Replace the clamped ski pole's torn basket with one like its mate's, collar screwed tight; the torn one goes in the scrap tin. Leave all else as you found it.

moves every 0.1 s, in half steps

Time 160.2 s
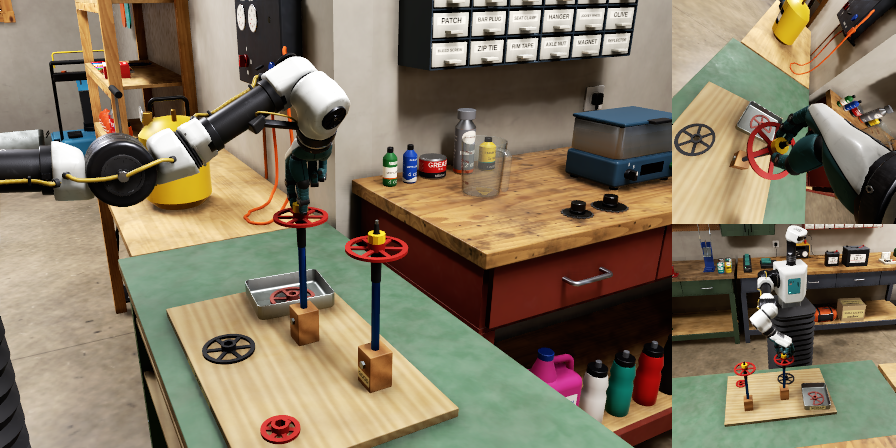C522 R482592508500600500473500596022t515527625i524565626m506564626r490540566l479539560e418562464

Rt500508498i499494499m500497499
R497496500500504500500t502521494i499488497m500493496r500500497l500500498
R497496500499522499500t502523493i499488497m500492496l501500497
R496496499499540499500t503526491i498487495m500490495r500500497
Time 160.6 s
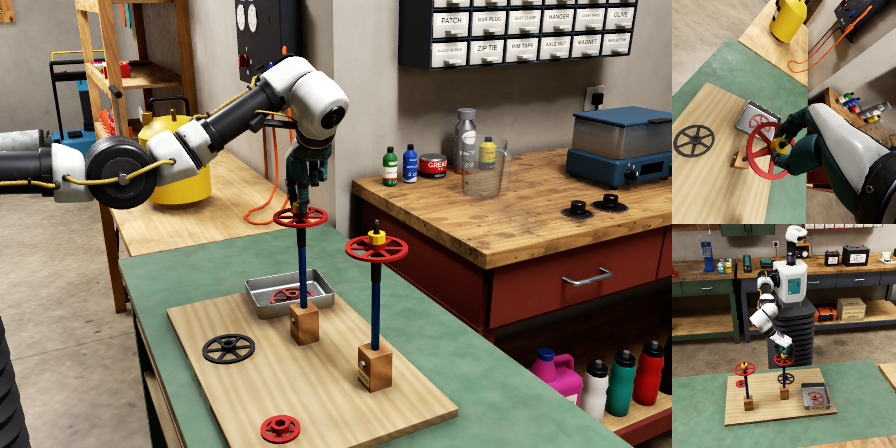C522 R482592508499600500479500598020t515529625i525563626m506563625r490540564l479539558e418565464

R494496500500550500500t503528490i497486495m500489495r500500497l501501497
R494496500500558500500t504529489i497485494m499487494r500500497
R496496502500558500500i497485495l500500498
R496496502500554500500r500500497l500500498
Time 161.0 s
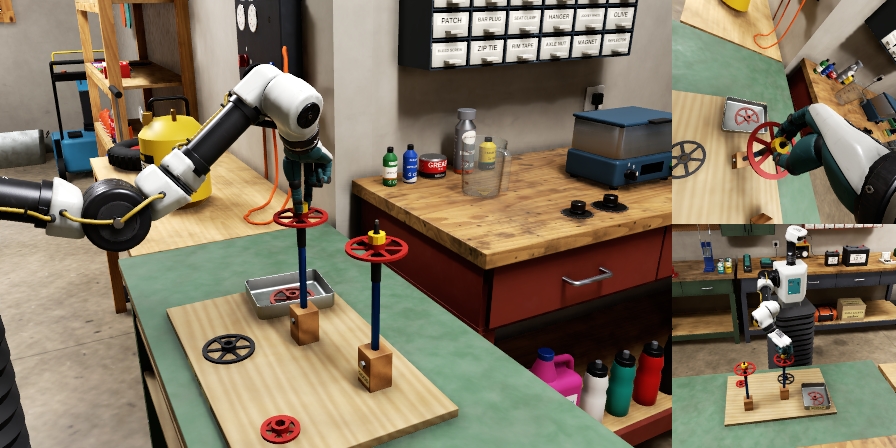C522 R482592508499600500513500599019t514529625i524563626m506563625r490540561l479540555e414580462

R496496502500550500500t505530488l500500498
R496496502499548499500t506533486i497483493m500486493r500501497l500501498
R496496502499548499500t506534485i497482493m500485493r500501497l500501498
R496494502500548500500i497481493l500501498
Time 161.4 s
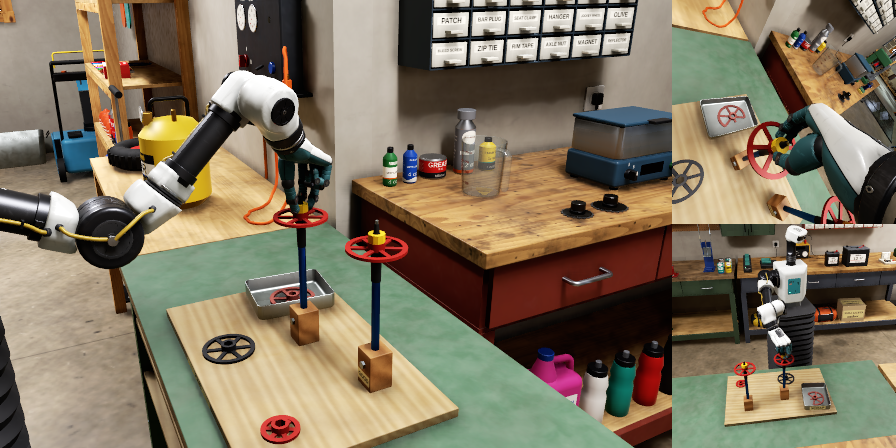C522 R482592508500600500548500588018t514530624i524563626m505563625r490541558l479540553e409587465

R496494502500548500500r500501498
R496494502499548499500
R497494503499548499500
R497494503499548499500r499502499l500501499
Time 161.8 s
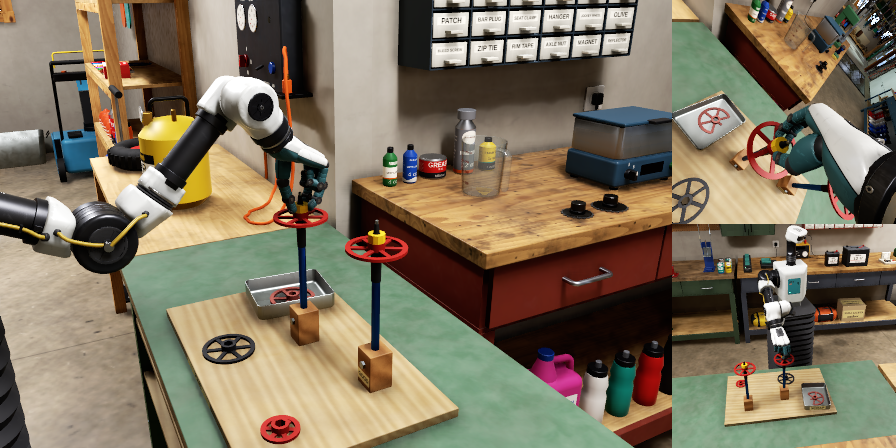C522 R482592508500600500578500563018t515530624i525563626m506563625r490542556l478541551e405591469

R496494502500536500500
R497494503500518500500
hold
hold
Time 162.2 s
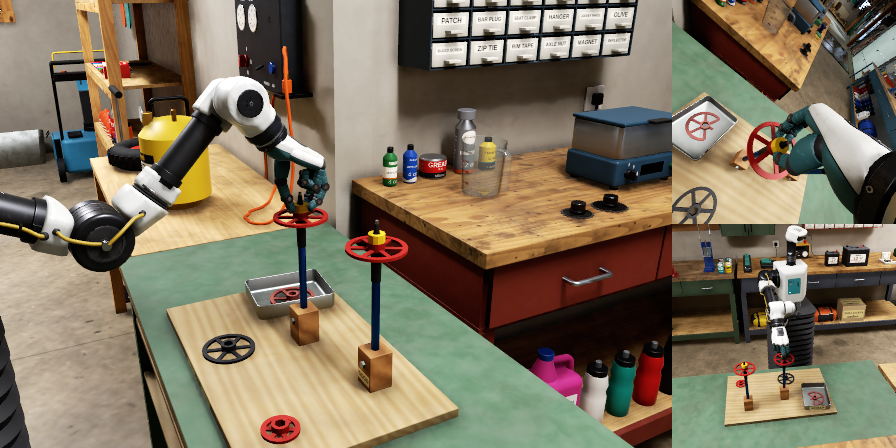C522 R482592508500600500587500549018t514530624i525563626m506563625r490543556l478542550e403591472

R496494502497520500500
R496494502497538500500
R497494503500548500500
R499494501500548500500
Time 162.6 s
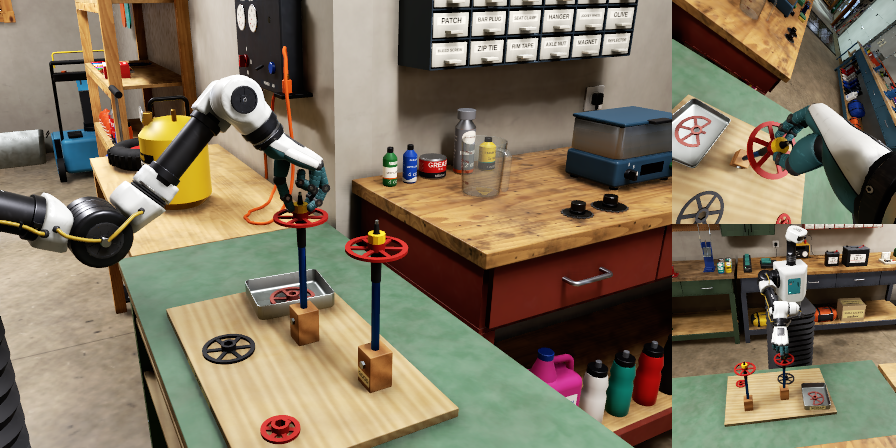C522 R481592508499600500594501533018t514530624i525563626m506563625r490543555l478542550e400591476

R497494500499548499500
R497494500499550499500t508534485
R497494500500550500500
R497494500500546500500t511534486m500484493
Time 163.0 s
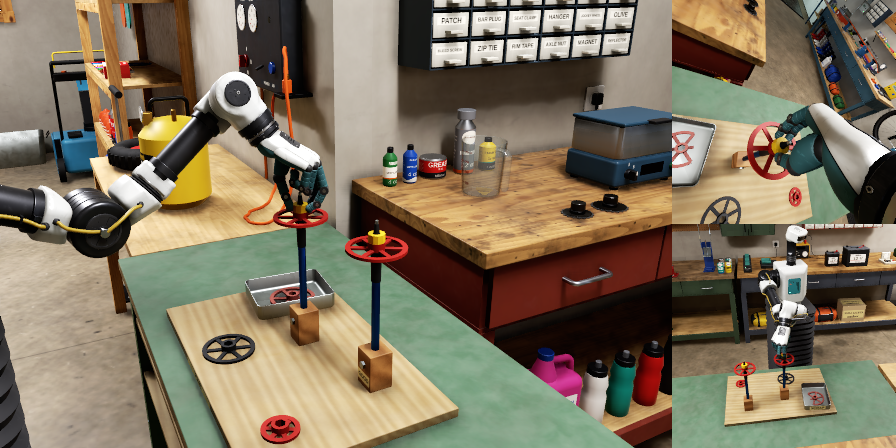C522 R481592508499600500600501494018t511530624i525562626m506564625r490543555l478542550e398589481

R497494500499530499500
Rt514534485
hold
hold
Rt515535485i495481492m498483492
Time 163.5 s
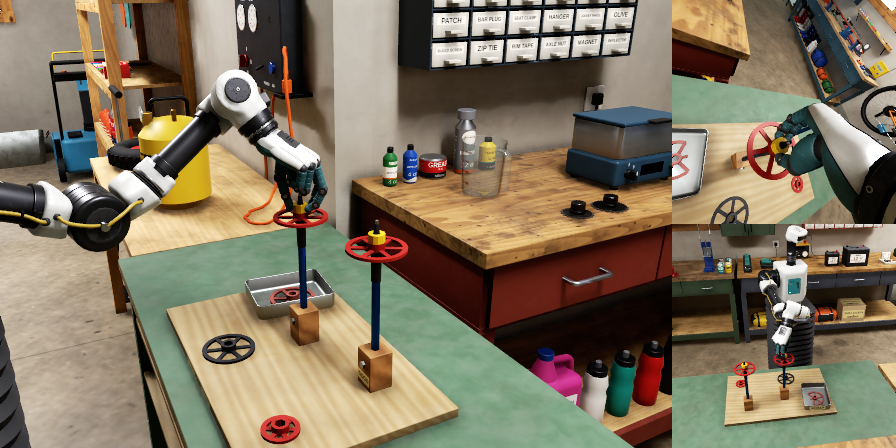C522 R482592508500600500598500482018t510530624i525562626m507564625r490543555l478542550e398587482

hold
Rt517535484
R497492500
R497496500500500500500
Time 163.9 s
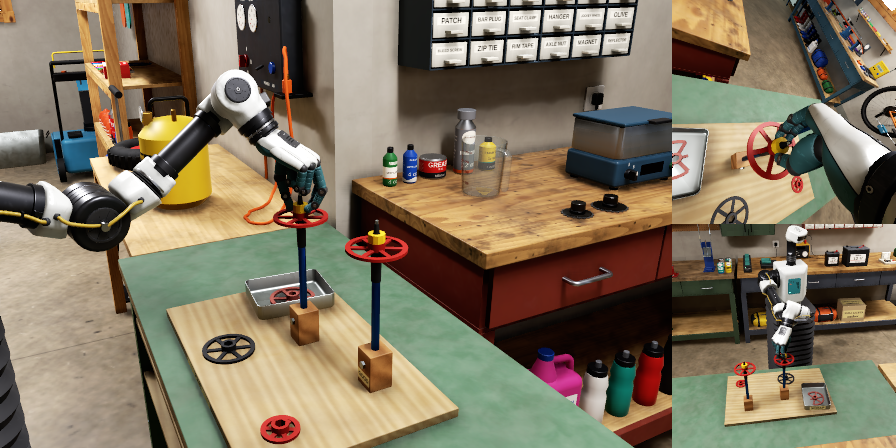C522 R482592508500600500598500482018t511530624i524563626m505563625r490543555l478542550e398587482

hold
Rt516535484m500485493
hold
hold
R497496503500512500500
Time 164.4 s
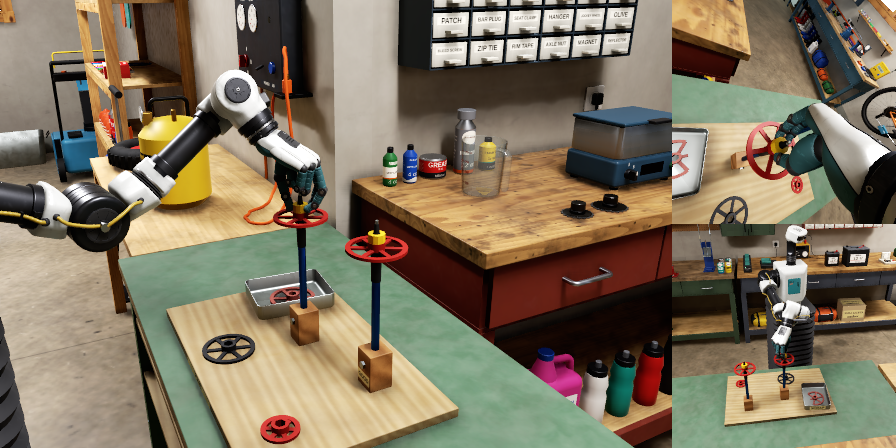C522 R482592508500600500598500483018t512529624i524563626m506562625r490543555l478542550e398587482

R497496503500522500500
R499496504501528499500t517536484i496480492
R499496504501526499500
R499496504500518500500
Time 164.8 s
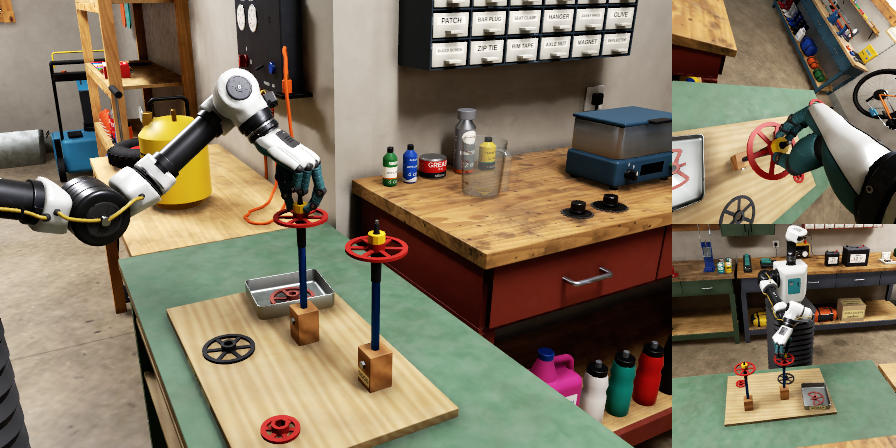C522 R482592508501600500594500467018t518529625i523562625m506563625r490543555l478542550e398585484

Rt510535484
Rt500529487
Rt489508497i499487495m500488495
R486492503t489507497i500486495m500489495
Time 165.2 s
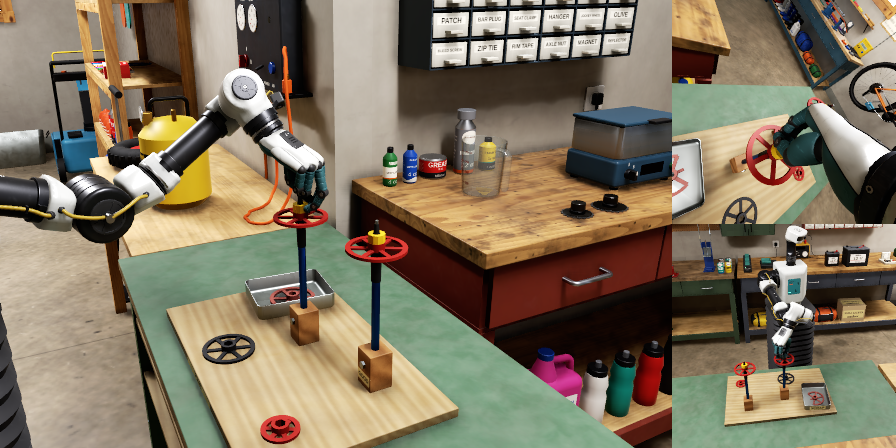C522 R483593508500600500593500464000t530555615i521557624m506558623r490543555l478542550e398584484

hold
R490494505t492507497i499486495l500500501
R499492507t490497501i499494497m500495497r500498502l501499502
R506488508t487479506i500507500m500507500r500499504l501498505
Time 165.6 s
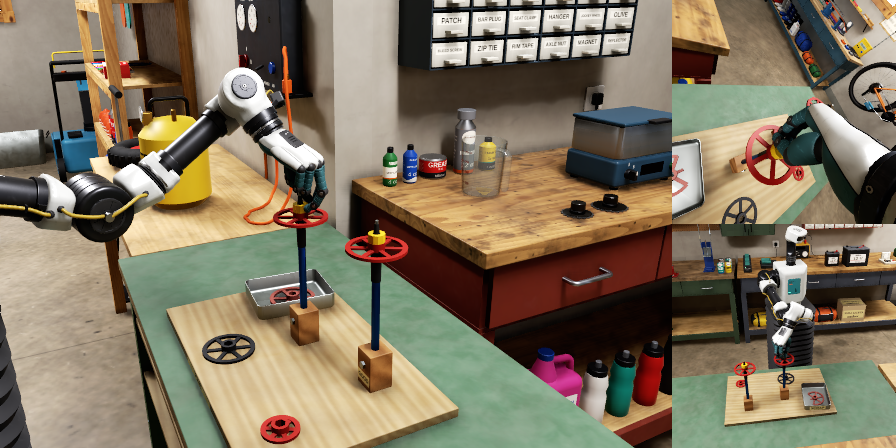C522 R483592508500600500593500464000t530553617i523556624m506558624r490543556l478542551e398583484

R506482514t489468508i501516501m500515502r500498509l501497506
R502482515t488469507i501517502m500516502r500499505l501498506
R496490513t490471505
R496492507t494489500m500503500r500500502
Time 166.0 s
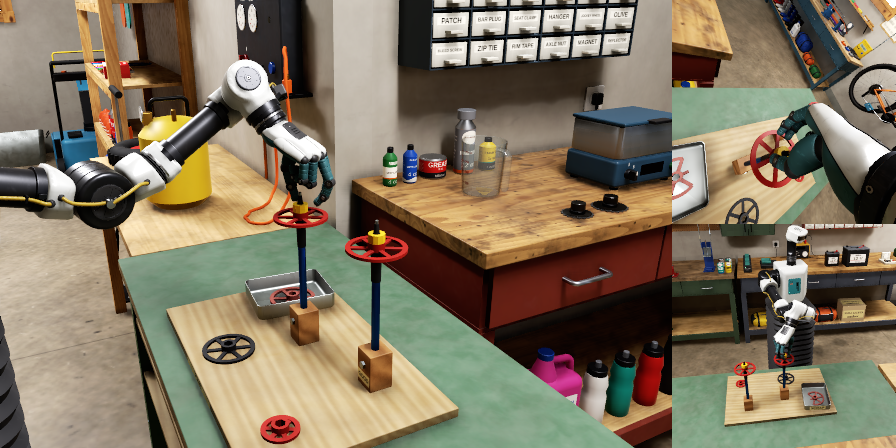C522 R484589511500600500593500464032t518524624i524571625m506572625r490541563l479539557e400579485

R492496503500496500500t499499500l500500502
R489498501500490500500r500500502
R487500496500482500500
R487500491500474500500r500499501
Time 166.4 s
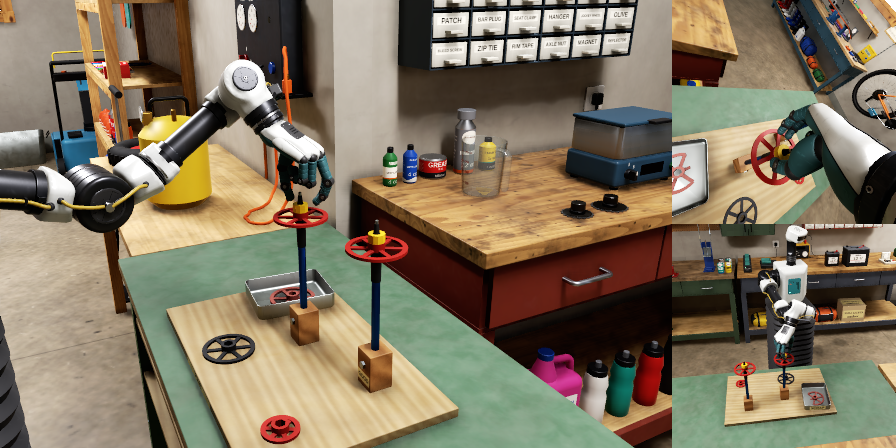C522 R483589511500600500596500470038t515520625i524573625m506573625r490541565l478539560e399581485

R488506486500472500500t500501500
R491508486500472500500
R492510490500476500500
R494508495500480500500
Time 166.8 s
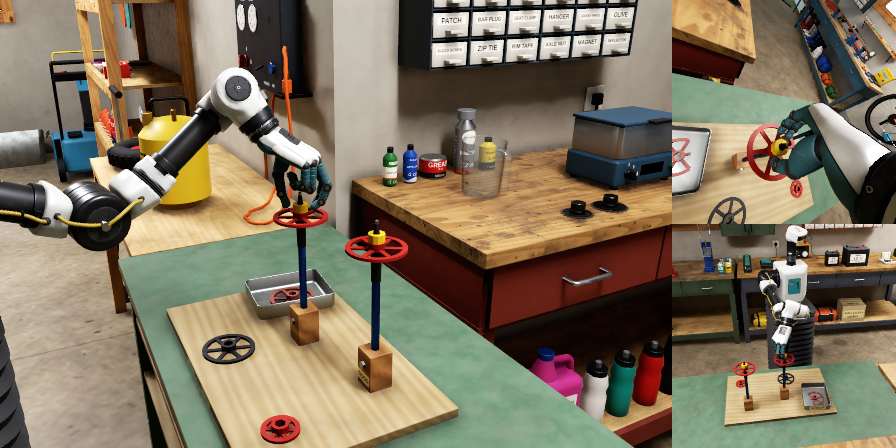C522 R482591508500600500599500490037t515520625i524573625m506573625r490540566l478539560e398587482

hold
R497498500500496497500
hold
R496496502500500500500
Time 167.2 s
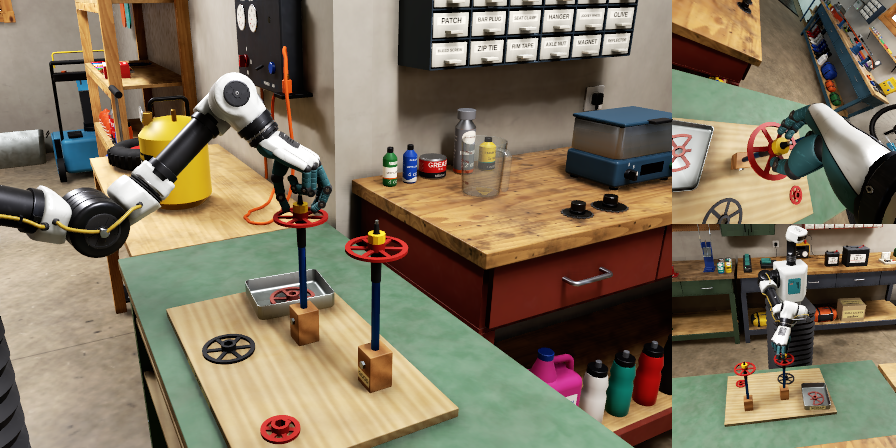C522 R482592508501600500600499495037t515520625i524573625m506573625r490540566l478539560e398589481

hold
R497496500
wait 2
R497498500
hold
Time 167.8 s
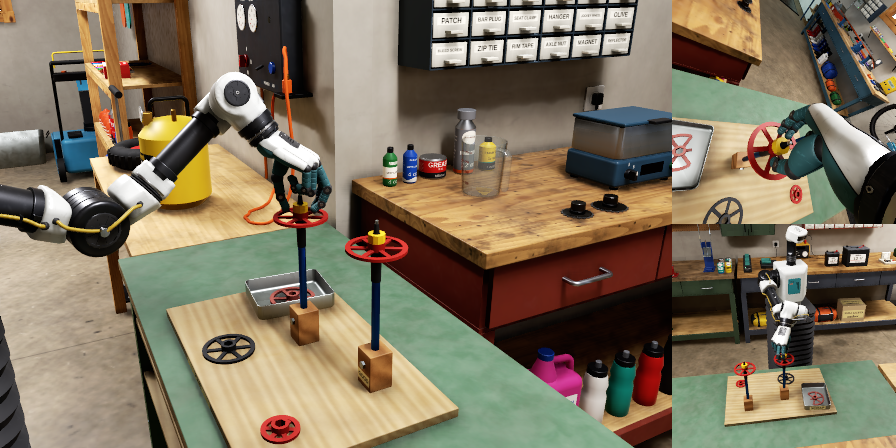C522 R482592508500600500600500495037t515520625i524573625m506573625r490540566l478539560e398589481

hold
hold
Rt500505500i500495500m500495500
hold
R497496500500502500500t500505500i500495500m500495500
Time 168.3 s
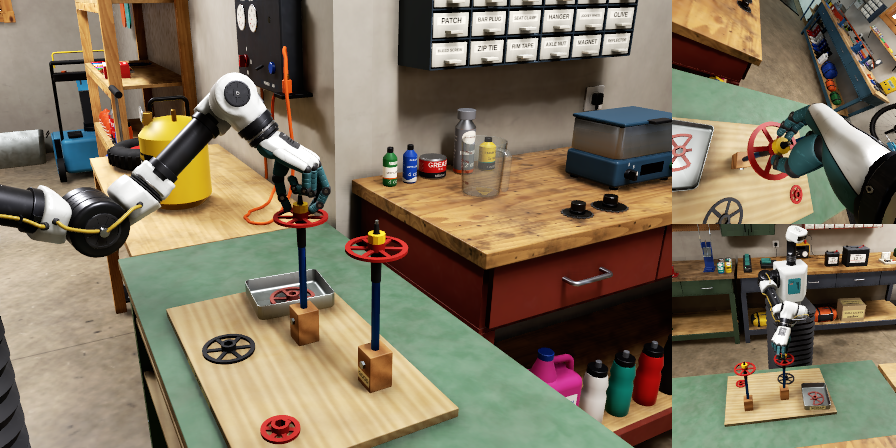C522 R482593508500600500600500495031t515524625i524569625m506570625r490540566l478539560e398589481

Rt500505500i500495500m500495500
R497496500t500505500i500495500m500495500
R497496500500502500500t500502500i500495500m500495500
Ri500499500m501500500
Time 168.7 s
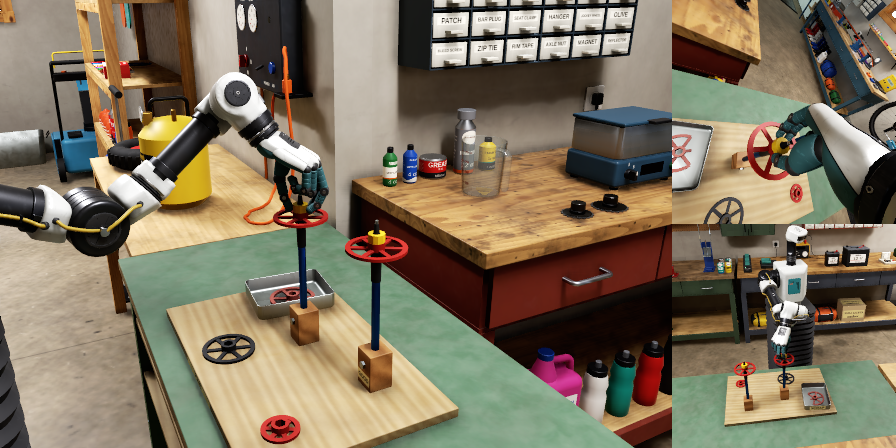C522 R482593508500600500600500493023t515526625i524564626m506565626r490540566l478539560e398589481

R497498500500504500500t501514496i499494498m500495498r500500499l501501499
R496498499500518500500t503527491i498489496m499489495r500500497l501500497
R497496500500534500500t504535485i497484494m499485493
R497496500499542499500t504533486m499485493r500500497l501500497
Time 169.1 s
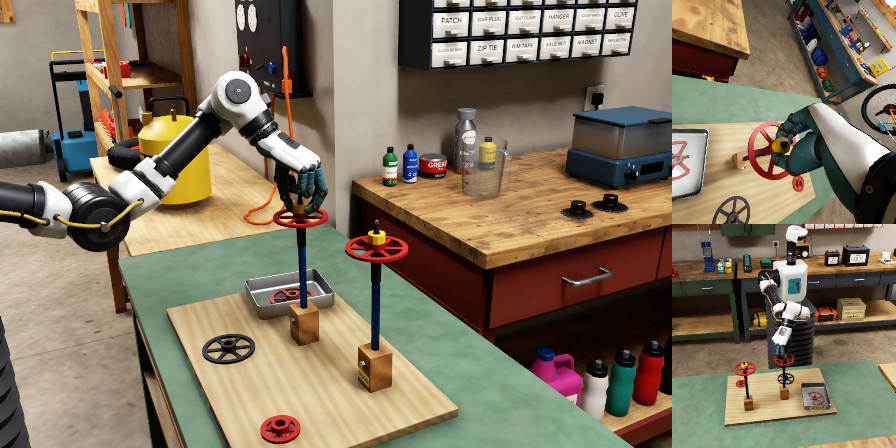C522 R482593508500600500597500477019t514529624i524563625m506564625r490540563l479539557e398587482

R497496500499544499500i498484494m500484493r500500497l501501497
R499494499500544500500t506532487
R497494497500542500500t508532487r500500497l500500498
R497494497500526500500t510532486i497486495m498483492r500501497l500500498
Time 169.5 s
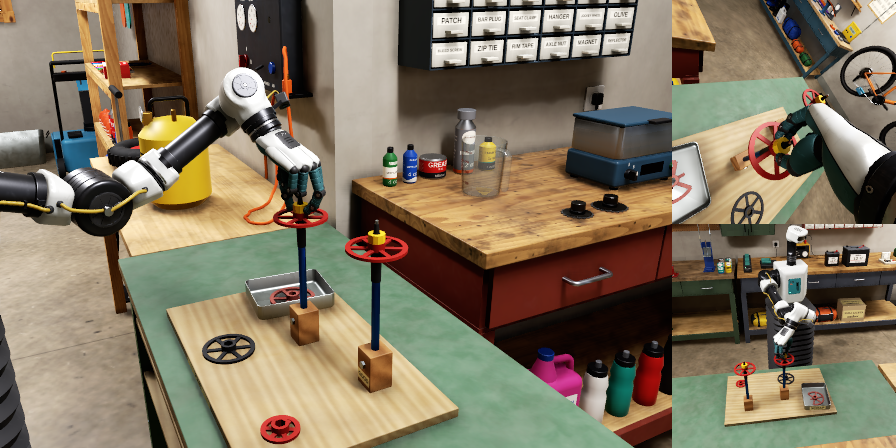C522 R482593509500600500586500450018t509530624i525561624m508565625r490540560l479540554e398582485

hold
Rt514532486m498482492r500501498l500501498
hold
R496494496500504500500
R497494497500518500500t514532486i496486495r500501499l500501499
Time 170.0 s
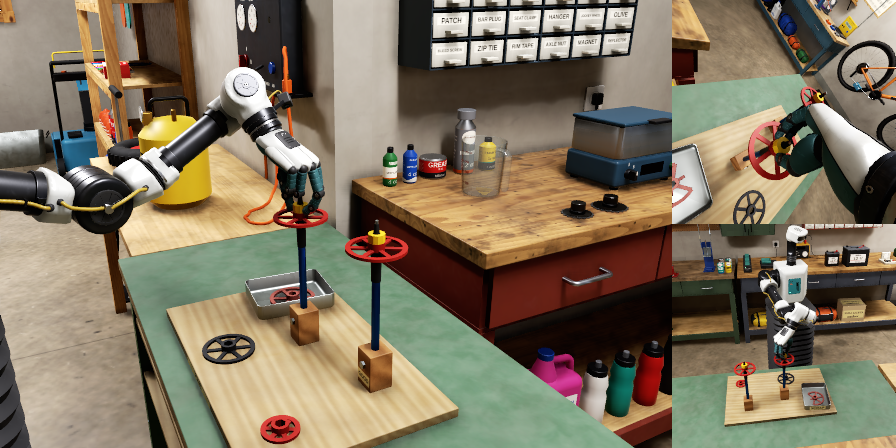C522 R482593509500600500586500448017t510530623i525561625m507565625r490541558l478540552e398581485

R497494497500530500500
R497494497499524499500t515532486r500501499l500501499
hold
R496496496500504500500t517533486r499501499
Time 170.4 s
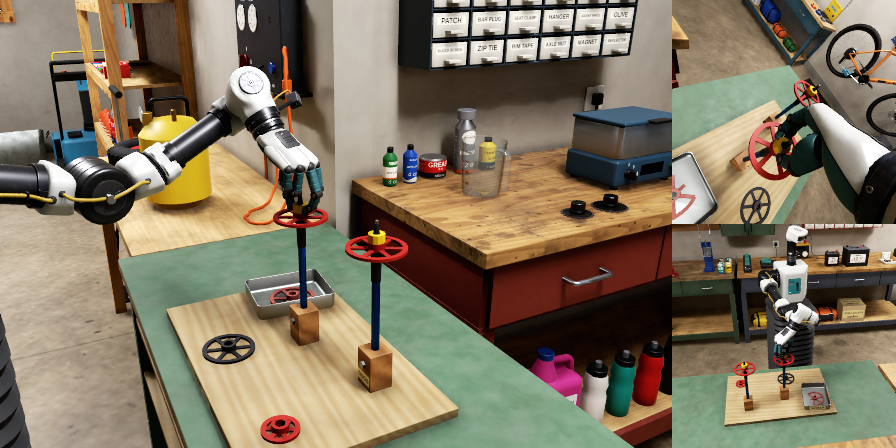C522 R482593509500600500577499437017t509530623i525561625m507565625r490542557l478542551e399577486

hold
Rt514526491i497490496m498486494
R497494497t505509498i499496499m499495498r501500500
R499494499t500499500i500501500m500501500
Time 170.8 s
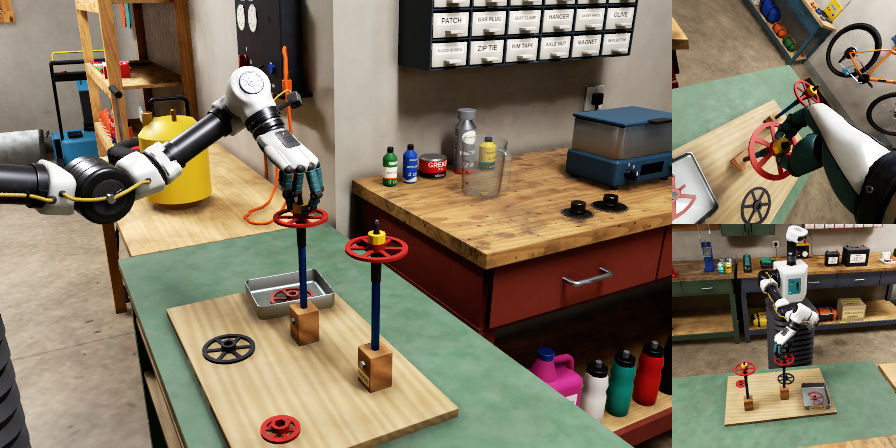C522 R482593509500600500577500436018t509530624i525561625m507565625r490543556l478542551e399577486

Rt500497500i500503500m501503500
R496492499t501496500i500506500m501505500
R497482500t504484500i501518500m500516500r500498504l500498504
R497470503t506470499i499530500m499526500r499499504l500499503
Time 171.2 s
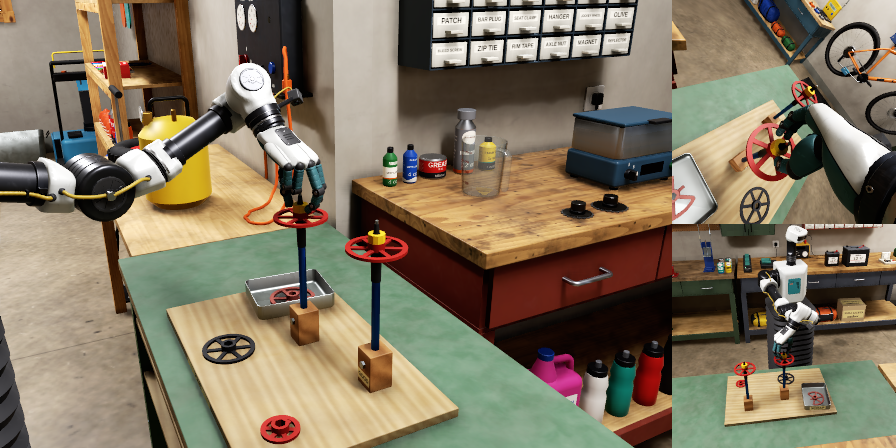C522 R482591508500600500577500436040t510519624i526573625m508575625r491541558l478541553e400576486

R496454502t505466499i499535500m499534500r499499507l501498506
R496440502500498500500t503473499i498525500m499526500r500499505l500500503
R493430502500490500500r500499505l500500503
R490430505500480500500i499505499r500500502l500500502
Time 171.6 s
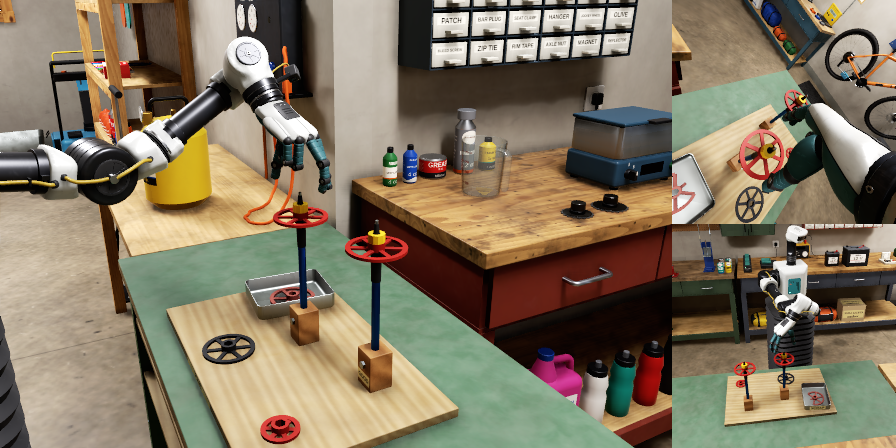C522 R482579508500600500579500439096t515488623i524603625m506606626r490540564l478540557e401569487

R472432515500472500500t501499500r500500502
R455436529500468500500
R442454537500470500500l501500501
R444470538500474500500t500501500
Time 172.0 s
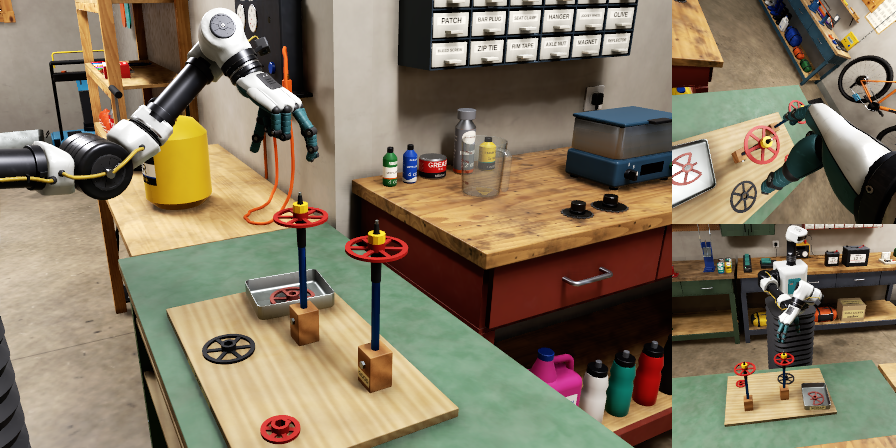C522 R473568514500600500591500458096t515487623i524605624m506606626r490540566l479540559e398568491

R453482530500480500500
R468486520500486500500l500499501
R481492509500492500500
hold
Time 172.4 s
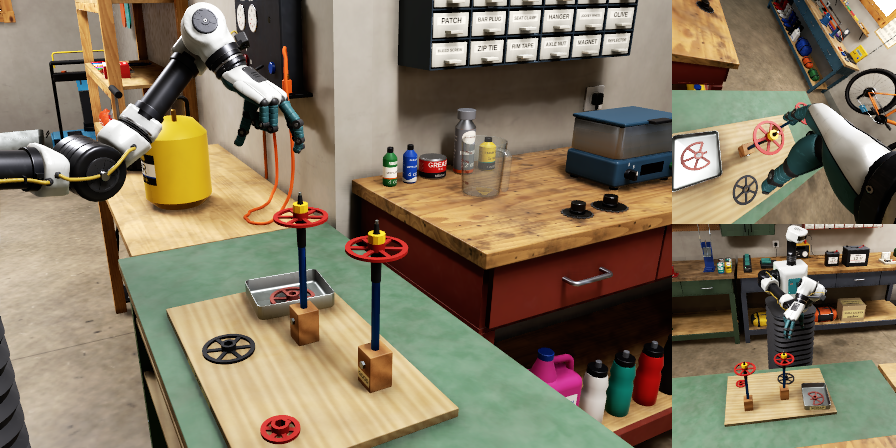C522 R468566518500600500594500466096t515488623i524605624m506606626r490540566l479539560e394570494

hold
hold
hold
hold
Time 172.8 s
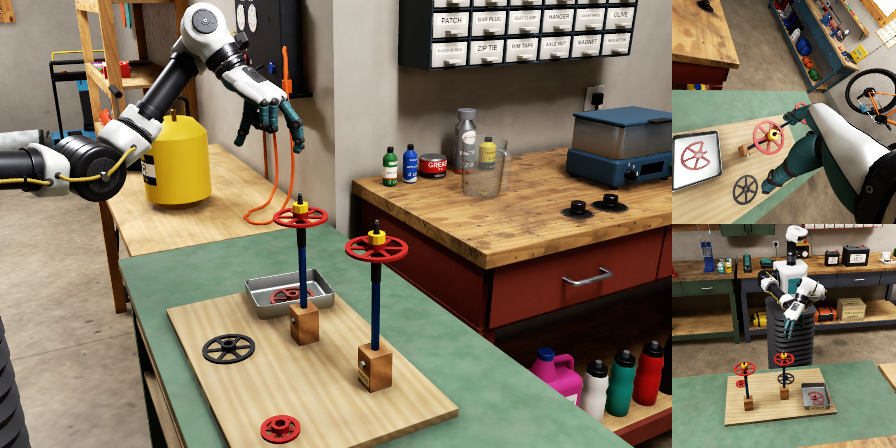C522 R468566518500600500594500466096t515488623i524605624m506606626r490540566l479539560e394570494

hold
hold
hold
hold
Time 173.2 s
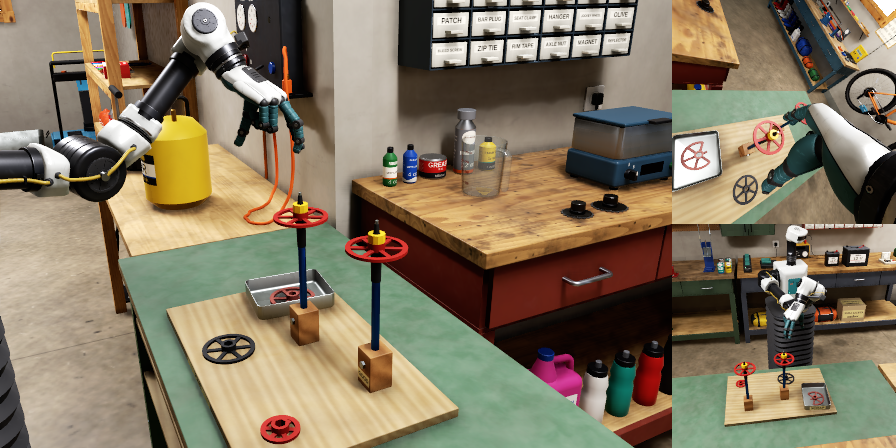C522 R468566518500600500594500466096t515488623i524605624m506606626r490540566l479539560e394570494

done
